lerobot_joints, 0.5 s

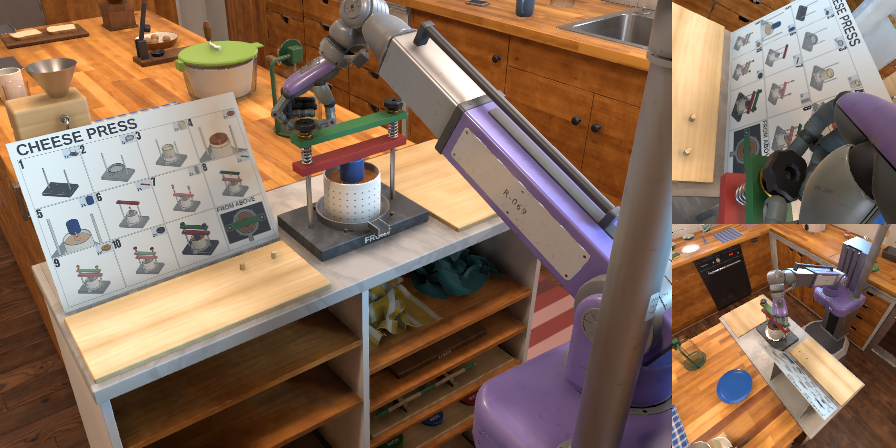R joints -9 117 147 30 -94 -47, 636 193 232, 0 0 -100, 43 90 -1, 17, tips 17 22 105, 17 74 106, 7 36 86, -9 31 79, -18 32 70. Torso joints 562. Camera -383 698 698, 76 -42 -50, -50 -87 -3
{"j1.pos": -8.8, "j2.pos": 117.2, "j3.pos": 147.2, "j4.pos": 29.6, "j5.pos": -93.8, "j6.pos": -47.2, "grip.pos": 19, "thumb_x.pos": 17.1, "thumb_y.pos": 22.4, "thumb_z.pos": 104.6, "index_x.pos": 16.8, "index_y.pos": 73.7, "index_z.pos": 105.8, "middle_x.pos": 6.6, "middle_y.pos": 35.9, "middle_z.pos": 86.2, "ring_x.pos": -8.9, "ring_y.pos": 31.0, "ring_z.pos": 78.6, "little_x.pos": -18.0, "little_y.pos": 32.5, "little_z.pos": 69.9, "t1.pos": 562.1}

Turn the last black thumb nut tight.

{"j1.pos": -17.4, "j2.pos": 119.6, "j3.pos": 100.4, "j4.pos": -2.1, "j5.pos": -83.2, "j6.pos": 2.9, "grip.pos": 1, "thumb_x.pos": 17.3, "thumb_y.pos": 30.0, "thumb_z.pos": 102.5, "index_x.pos": 17.8, "index_y.pos": 65.5, "index_z.pos": 102.3, "middle_x.pos": 6.6, "middle_y.pos": 32.7, "middle_z.pos": 78.7, "ring_x.pos": -8.8, "ring_y.pos": 29.3, "ring_z.pos": 71.5, "little_x.pos": -16.4, "little_y.pos": 31.0, "little_z.pos": 62.3, "t1.pos": 562.0}
